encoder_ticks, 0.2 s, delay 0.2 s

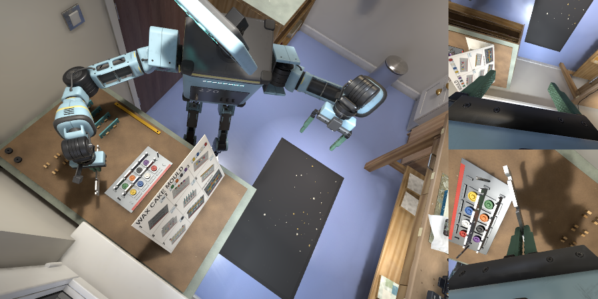R joints 75 69 -46 94 -101 101 10, 470 -480 972, 0 1 -100, 16 -99 -1, 6. L joints 126 62 -54 109 -72 115 -156, 402 325 1279, 29 -17 -94, 51 86 0, 110. Torso joints 454. Base. Camera 783 -131 1974, -40 16 -90, -1 98 18
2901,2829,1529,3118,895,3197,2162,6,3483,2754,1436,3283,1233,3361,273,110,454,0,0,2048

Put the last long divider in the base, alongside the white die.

2915,2743,1524,3187,873,3240,2485,0,3482,2754,1436,3283,1233,3361,272,110,454,0,0,2048
